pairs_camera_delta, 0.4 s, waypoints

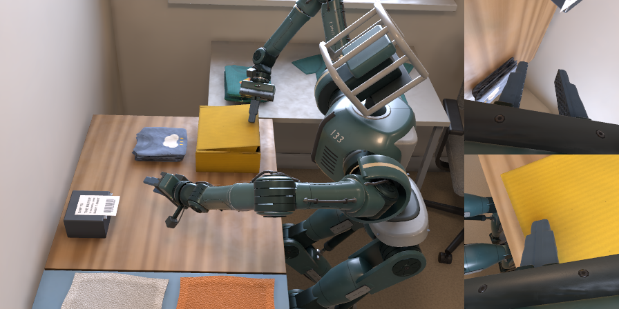R 65 -117 1805, -20 97 -10, -97 -18 17, 0. L -224 87 1558, -71 -13 69, -51 -58 -63, 36. Base. Camera 1220, 3 -75 -66

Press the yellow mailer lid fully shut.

R: position x=+0 y=+0 z=+0 rotation rx=+0.1 ry=+0.0 rz=+0.0 grip=+1 | L: position x=-30 y=+54 z=-34 rotation rx=-2.8 ry=-9.7 rz=+13.3 | base forward=+0 left=+0 turn_left=+0.0
